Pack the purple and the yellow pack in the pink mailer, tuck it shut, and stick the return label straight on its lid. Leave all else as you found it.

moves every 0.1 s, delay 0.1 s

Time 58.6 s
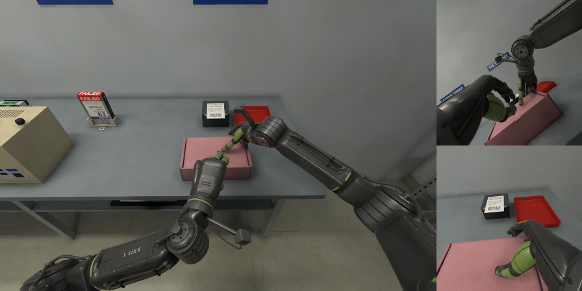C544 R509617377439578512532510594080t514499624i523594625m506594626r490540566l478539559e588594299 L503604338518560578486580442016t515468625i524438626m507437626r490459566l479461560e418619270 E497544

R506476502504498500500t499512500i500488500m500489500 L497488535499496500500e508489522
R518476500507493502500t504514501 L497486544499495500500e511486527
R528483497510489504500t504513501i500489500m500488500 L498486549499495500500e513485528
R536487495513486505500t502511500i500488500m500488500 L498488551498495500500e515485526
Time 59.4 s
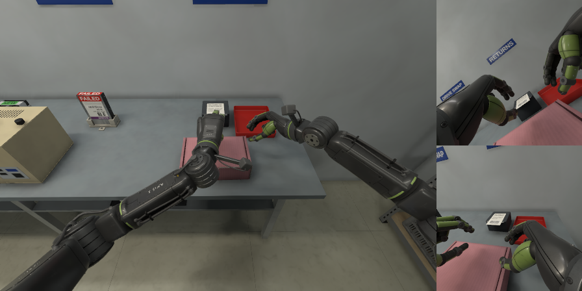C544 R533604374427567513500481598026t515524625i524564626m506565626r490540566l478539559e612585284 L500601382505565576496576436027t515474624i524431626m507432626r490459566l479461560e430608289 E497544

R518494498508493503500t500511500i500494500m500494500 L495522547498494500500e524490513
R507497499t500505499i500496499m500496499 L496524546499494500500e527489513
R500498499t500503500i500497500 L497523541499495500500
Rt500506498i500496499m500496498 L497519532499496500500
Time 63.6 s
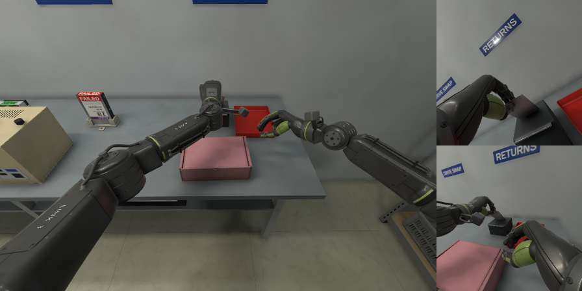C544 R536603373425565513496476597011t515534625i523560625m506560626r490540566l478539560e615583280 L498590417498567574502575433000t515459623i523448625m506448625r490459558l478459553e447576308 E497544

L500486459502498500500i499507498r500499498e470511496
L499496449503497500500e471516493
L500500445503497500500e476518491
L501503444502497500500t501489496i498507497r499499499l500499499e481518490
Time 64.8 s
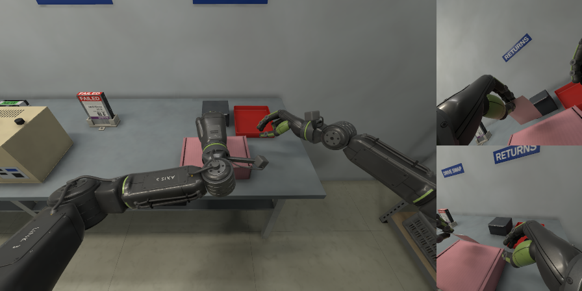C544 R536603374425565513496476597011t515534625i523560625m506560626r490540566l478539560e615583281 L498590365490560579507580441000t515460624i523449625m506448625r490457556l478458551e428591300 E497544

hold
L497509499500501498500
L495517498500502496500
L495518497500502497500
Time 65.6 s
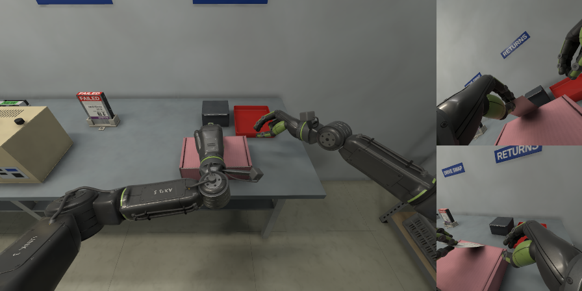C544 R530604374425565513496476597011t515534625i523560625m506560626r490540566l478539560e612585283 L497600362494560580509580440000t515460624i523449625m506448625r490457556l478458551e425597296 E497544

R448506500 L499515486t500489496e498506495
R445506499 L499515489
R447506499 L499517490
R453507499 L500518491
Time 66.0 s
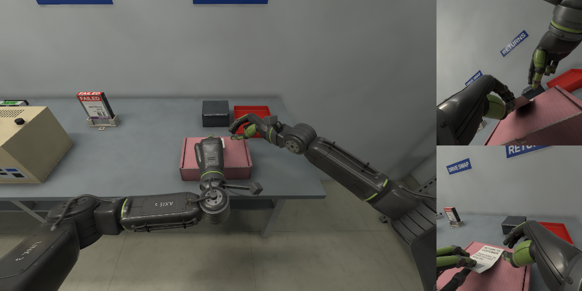C544 R508607374425565513496476597011t515534625i523560625m506560626r490540566l478539560e598595291 L497608357494560580509580440000t514460624i523449625m506448625r490457556l478458551e425601293 E497544

R460508499 L500517492
R475512499 L500509496
R489516499 L499502498
R497518498
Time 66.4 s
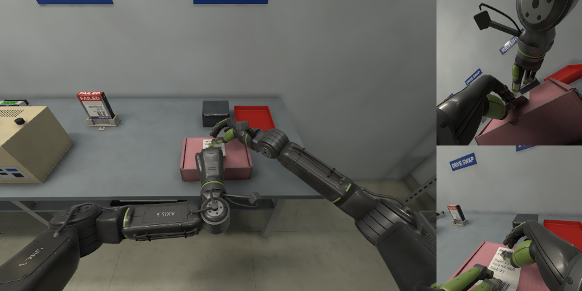C544 R496613374425565513496476597011t515534625i523560625m506560626r490540566l478539560e588601293 L498613355494560580509580440000t514460624i523449625m506448625r490457556l478458551e426603291 E497544

R499517498 L500499499
R500511499
Rt498499500
R500510499m499500500
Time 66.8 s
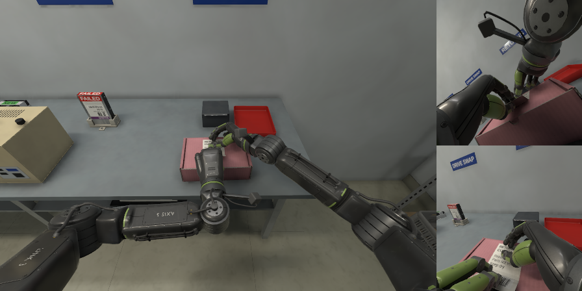C544 R496615375424563514497474597011t517535624i523560625m507561625r490540566l478539560e587603293 L497613356494560580509580440000t514460624i523449625m506448625r490457556l478458551e425604292 E497544

Rt497498500
Lt500492497i499506498m500503499
Rt496497500 Lt500497499i500502499m500501499
Lt500501500i500499500m500499500
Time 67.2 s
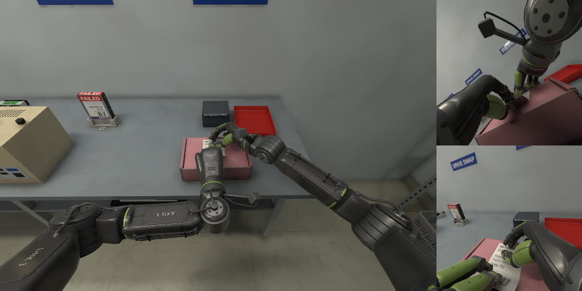C544 R496615374424563514497474597011t517535624i523560625m507561625r490540566l478539560e588603293 L497613356494560580509580440000t514460624i524449625m506448625r490457556l478458551e425604292 E497544

Rm499499501 Lt500503500i500497500m500497500
Rt495497501 Lt500505500i500495500m500495500
Rt498500500i500499499m499500500 Lt501509500i500490500m500492500r500502503l501502503
Rt499506499i500497499m499498500r500500498l501500498 Lt501509500m500493500r501503504l500501503
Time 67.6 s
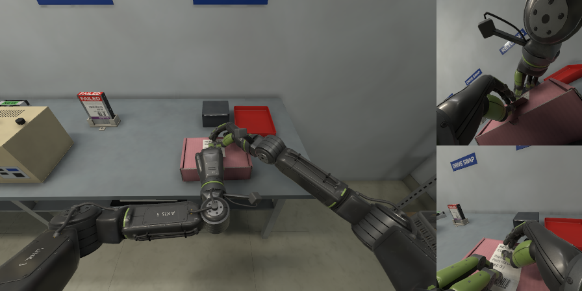C544 R496615374424563514497474597010t517535624i523559625m507561624r490540566l478539560e587603293 L497613356494560580509580440012t514468624i524441625m506441625r490458558l478459552e425604292 E497544

Rt499507498i500496499m499497499r500500497 Lt502507500r500502506l500501504
Rt499506498r500500497l501500497 L500499498l500501502
Rt499495501i500503501m500500501r500500502l500500502 L500499493t502505501l501502504
Rt499493502m500500502r500500502l500500502 L501499488r500500502
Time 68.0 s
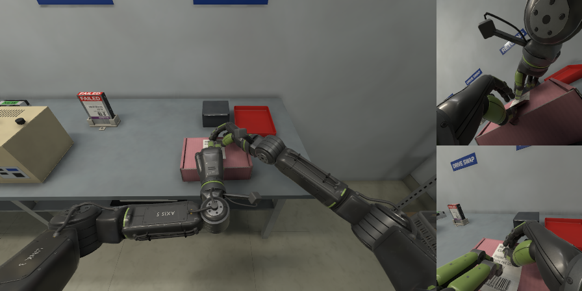C544 R495615374424563514497474596003t515540622i523557624m507559623r490540564l479539557e587603292 L497612355494560580509580440017t516470624i524438625m506438625r490460563l478461556e425604292 E497544

Rr500500502 L501499486r500500502l501501503e499501499
Rt499495501m499504504r500500501 L501498485r500500502e499500499
Rm499507505 L501498485t499504501r500500502e500502498
Rt498497501m499509505 L501498485l500499501e500503498
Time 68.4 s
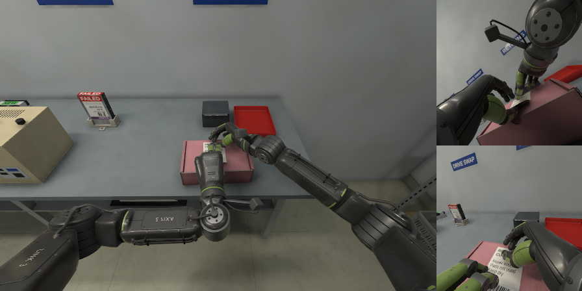C544 R495615374424563514496474597008t517533624i523560625m506554622r490540566l479539559e587603293 L497612351494560580509580441019t517471624i524438625m506438625r490460565l479462559e425604291 E497544

Rt497498501m500511506 L501499489t498502500
Rm500512506 Lt498502500
Rt496498500m500513506 Lt499501500
Rm500514506 Lt500497500
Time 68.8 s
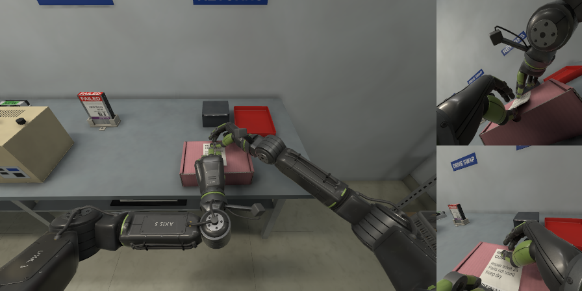C544 R495615374424563514497474597008t517534624i523560625m506556623r490540566l479539559e587603293 L498612348494560580509580440020t515473625i524438625m506438625r490460566l479461560e425605291 E497544

Rt495497500m500514506 L499500501t500496500
Rm500515506 Lt500496500
Rm500513506
Rt494496501 Lt500499500
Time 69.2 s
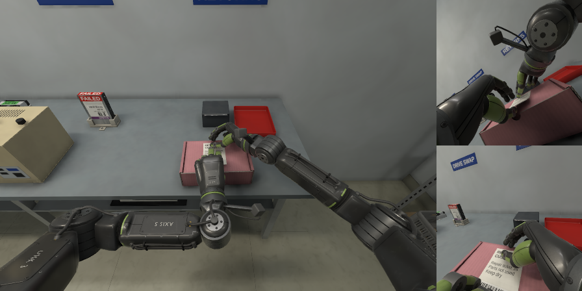C544 R496615374424564514497475597014t519536624i523560625m506570629r490540566l479539559e587603293 L498612348494560580509580440016t515468625i524438625m506438625r490460566l479461560e425605291 E497544

Rt492495501m500499500 L500500499
Rt490494501m500492496 L500499497
Rt489494501m500491496 L499499495
Rt488493501m500492496 L499499495
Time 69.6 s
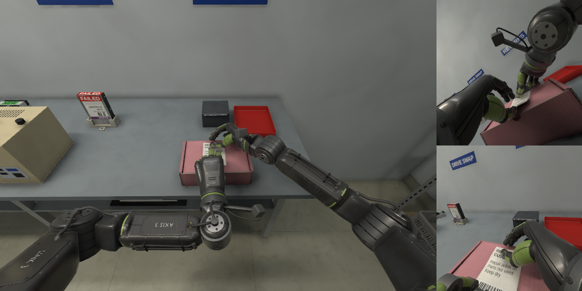C544 R496615374424563514497475597013t519535624i523560625m506566627r490540566l479539559e587603293 L498612346494560580509580440016t515469625i524438625m506438625r490460566l479461560e425605291 E497544

Rt487493501m500492497 L499499496
Rt487493501m500492497 L500498496
Rt486493501m500491497
Rt486493500m499492497
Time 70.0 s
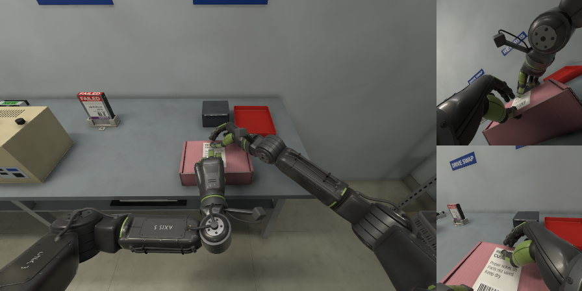C544 R496615375424563514497475597012t519534625i523560625m507563626r490540566l479539559e587603293 L498611345494560580509580440016t515469625i524438625m506438625r490460566l479461560e425606290 E497544

Rt485493500
Rt484493500m499491496
R500509498 L498499499
R500501499t484493500m500491496 L488494495
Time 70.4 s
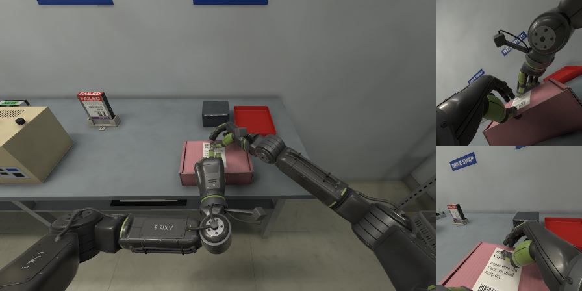C544 R496615375424563514497475597012t518534625i523560625m506563626r490540566l479539559e587603293 L498611345494560580509580440016t515469625i524438625m506438625r490460566l479461560e425605290 E497544

R500492498t483493499m500490496e503494503 L475487491500500499500t500505500i500495501m500495501
R501491491m500496499e506496499 L464482496499500495500t500510500i500490501m500490501
R502494483t491495499m500504502 L458479504497499491500i500491500
R502499476t496498499m500506502 L454478513495499486500m500495500e455480489
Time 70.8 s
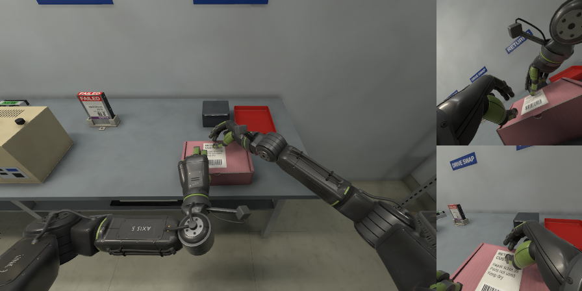C544 R496612371425565513497476597013t503529624i523560625m506555624r490540566l479539559e590602292 L484605344498563578515577438032t515477625i524430626m506429626r490460566l479461560e411602286 E497544

R501502472t499500500m500505502 L452478520494499483500e454476486
R500505480t501500500 L452478524494498482500e457476483
R500509490t503498501 L453480524494498482500e462476481
R500511497t504497502 L460483520495498484500e469478482
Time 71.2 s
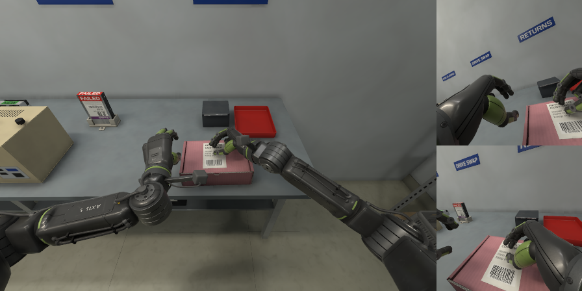C544 R497613363425564514497475597009t507536623i523560625m506560625r490540566l479539559e592605287 L462595355516568571537563432036t515478625i524428625m506428626r490460566l479461560e393591279 E497544

R500512498t505495502 L469485515496499488500
R499503499t505493503 L482491509497499493500
R499493497t503491503
R499491482
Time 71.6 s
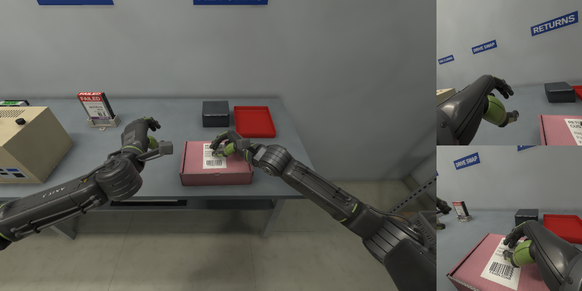C544 R497614363425565513496476597014t514531625i523560625m506560625r490540566l479539559e592606287 L456593358522569569543557430036t515478625i524428625m506428626r490460566l479461560e387586275 E497544

R501495467t501499500
R502502471t500503499
R501506485t500504499
R500509496
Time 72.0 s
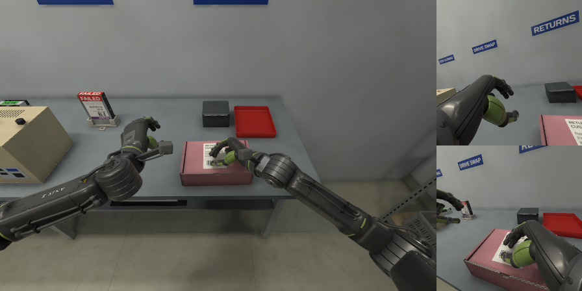C544 R497615352425565514497475597013t515532625i523560625m506560626r490540566l479539559e595609280 L456593358521569569543557430036t515478625i524428625m506428626r490460566l479461560e387586275 E497544

R500510500
R500508500
hold
Rt497500499
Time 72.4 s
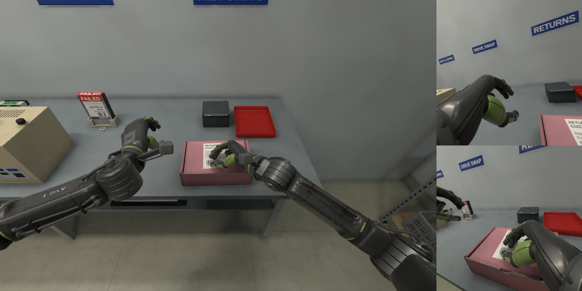C544 R497616353424564514497474597011t517534624i523560625m507560625r490540566l479539559e595610280 L456593358521569569543557430036t515478625i524428625m506428626r490460566l479461560e387586276 E497544

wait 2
Rt497499500 L500499500
L500499501
Rt496498500
L501500501
Rt496498501m499500501
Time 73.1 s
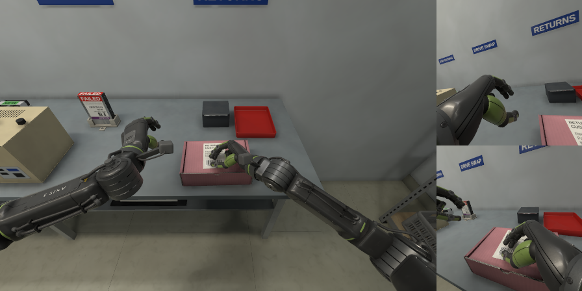C544 R497615353424564514497474597011t516534624i523560625m507560625r490540566l479539559e594610280 L456593359521569569543557430036t515478625i524428625m506428626r490460566l479461560e387587276 E497544

hold
Rt496498501
R501501500t495497500
R502489500e504493507
R509477501499501499500t496485500i500511500m499512501e509487508
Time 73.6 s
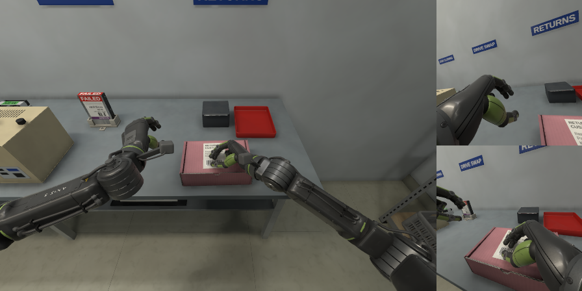C544 R497615352425565514496475597011t514534624i523560625m506560626r490540566l479539559e595609281 L456593359521569569543557430036t515478625i524428625m506428626r490460566l479461560e387587276 E497544

R522471500499503501500t500487500i500512500m500512500e518484502
R535473499499504502500t503492500m501509499
R543478499499505502500t503499500
R547481500498506502500
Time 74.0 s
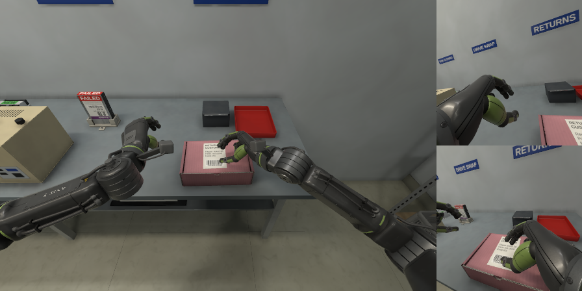C544 R508604353425564516501477597036t513521624i523571625m506572625r490540566l479539559e606601278 L456593358521569569543557430036t515478625i524428625m506428626r490460566l479461560e387586275 E497544

R548484500498506502500
R548485500498506502500
R547484500498506502500
R542486500499506502500e526470479
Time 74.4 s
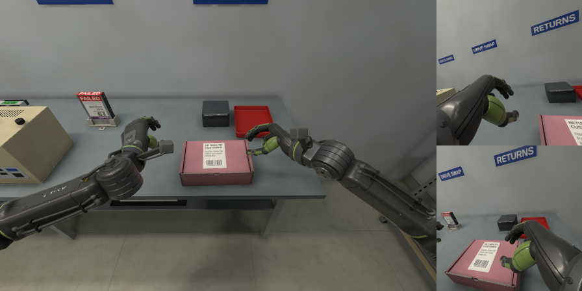C544 R529597353425562521511480597035t514522624i523572625m507572625r490540566l479539559e619590269 L456593358521569569543557430036t515478625i524428625m506428626r490460566l479461560e387586275 E497544

R534488499499505502500e520473482
R523492499
R510495500500501500500
R502498500
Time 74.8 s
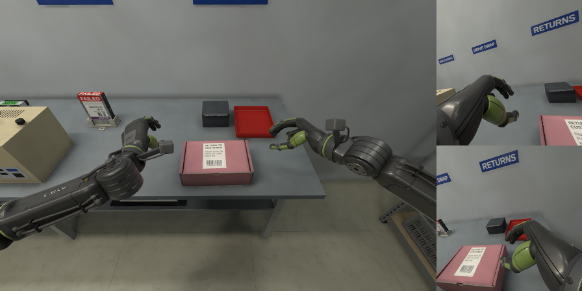C544 R542593354425561525517482597035t514522624i523572625m507572625r490540566l479539559e625582263 L456593359521569569543557430036t515478625i524428625m506428626r490460566l479461560e387587276 E497544

L499499499
hold
hold
hold
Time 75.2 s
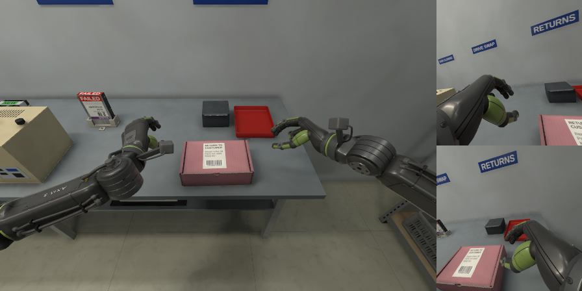C544 R542593354425561525517482597035t514522624i523572625m507572625r490540566l479539559e625582263 L456593358521569569543557430036t515478625i524428625m506428626r490460566l479461560e387587275 E497544

hold
hold
hold
hold
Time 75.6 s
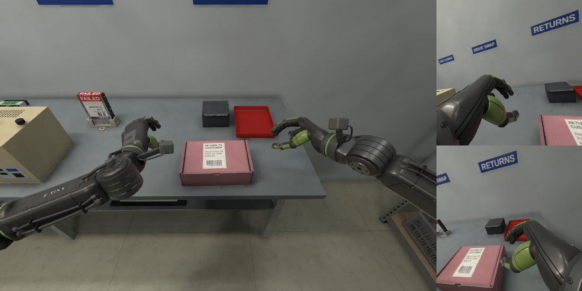C544 R542593354425561525517482597035t514522624i523572625m507572625r490540566l479539559e625582263 L456593358521569569543557430036t515478625i524428625m506428626r490460566l479461560e387586275 E497544

hold
hold
hold
hold
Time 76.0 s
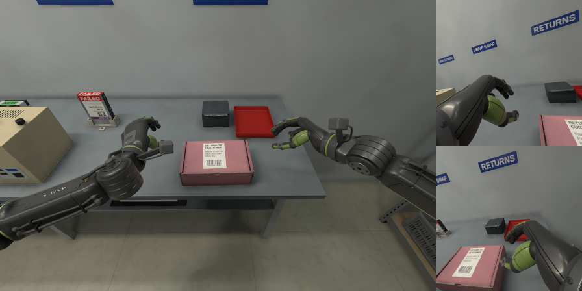C544 R542593354425561525517482597035t514522624i523572625m507572625r490540566l479539559e625582263 L456593358521569569543557430036t515478625i524428625m506428626r490460566l479461560e387586275 E497544

done
